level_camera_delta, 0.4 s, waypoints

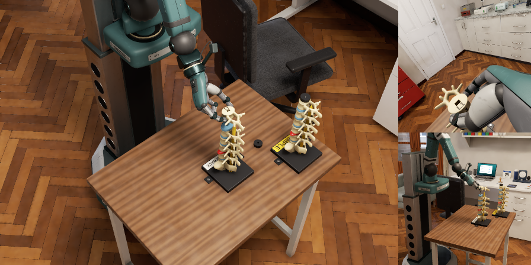R 81 1138 987, 78 60 -20, -38 19 -91, 20, tips 15 22 124, 15 69 125, 7 45 63. Base. Camera 2183, 0 78 63, 100 0 0

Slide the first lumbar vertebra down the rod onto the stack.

R500504500501498503485t501519496i503482495m500500500 B500500500
